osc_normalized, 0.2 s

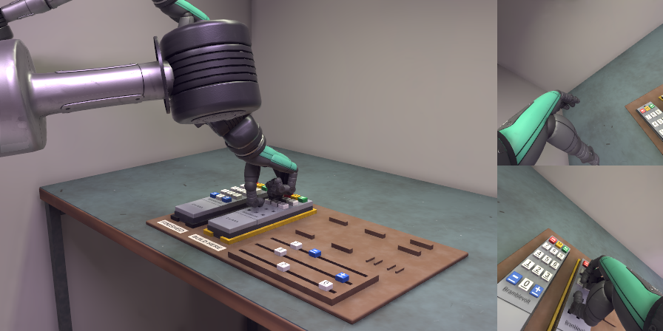R 658 -119 31, 2 2 -100, 100 -4 2, 7, tips 18 30 107, 19 60 103, 6 44 73, -10 41 63, -21 38 58. L 698 126 281, 0 0 -100, -100 0 0, 96, tips 15 12 123, 21 -106 124, 4 -106 125, -13 -107 122, -28 -104 102. Base. Camera -55 -800 378, 67 69 -26, 71 -70 -1

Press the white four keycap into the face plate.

[0.000, 0.000, 0.000, 0.000, 0.000, 0.000, 0.81, 0.000, 0.000, 0.000, -0.004, 0.008, 0.013, 0.000, 0.000, 0.000, 0.000, -0.001, 0.006, 0.000, 0.000, 0.000, 0.000, 0.000, 0.000, 0.000, 0.000, 0.000, -1.00, 0.000, 0.000, 0.000, 0.000, 0.000, 0.000, 0.000, 0.000, 0.000, 0.000, 0.000, 0.000, 0.000, 0.000, 0.000, 0.000, 0.000, 0.000]
